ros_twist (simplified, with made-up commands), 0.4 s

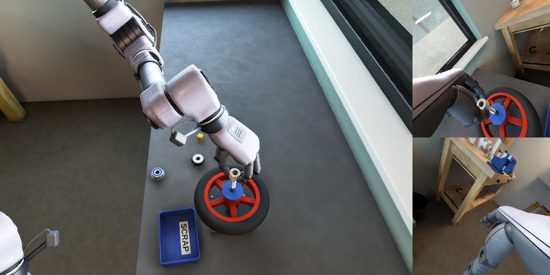R 619 68 81, 0 0 -100, 100 0 0, 96, tips 15 -12 123, 26 105 124, 5 106 125, -16 106 122, -40 102 103. L 503 511 209, 1 0 -100, -70 -71 0, 19, tips 15 -29 124, 22 -62 125, 5 -63 126, -12 -41 61, -27 -39 55. Base. Camera 789 349 735, -60 20 -77, 34 94 -1

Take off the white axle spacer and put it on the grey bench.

right_twist: {linear: {x: 0.000, y: 0.000, z: 0.000}, angular: {x: 0.00, y: 0.00, z: 0.00}}
right_gripper: {position: 0.096}
right_thumb: {thumb_x: 0.000, thumb_y: 0.000, thumb_z: 0.000}
right_index: {index_x: 0.000, index_y: 0.000, index_z: 0.000}
right_middle: {middle_x: 0.000, middle_y: 0.000, middle_z: 0.000}
right_ring: {ring_x: 0.000, ring_y: 0.000, ring_z: 0.000}
right_little: {little_x: 0.000, little_y: 0.000, little_z: 0.000}
left_twist: {linear: {x: -0.006, y: -0.002, z: 0.007}, angular: {x: 0.00, y: 0.00, z: 0.00}}
left_gripper: {position: 0.004}
left_thumb: {thumb_x: 0.000, thumb_y: 0.000, thumb_z: 0.000}
left_index: {index_x: 0.000, index_y: 0.000, index_z: 0.000}
left_middle: {middle_x: 0.000, middle_y: 0.000, middle_z: 0.000}
left_ring: {ring_x: 0.000, ring_y: 0.000, ring_z: 0.000}
left_little: {little_x: 0.000, little_y: 0.000, little_z: 0.000}
cmd_vel: {linear: {x: 0.000, y: 0.000}, angular: {z: 0.000}}
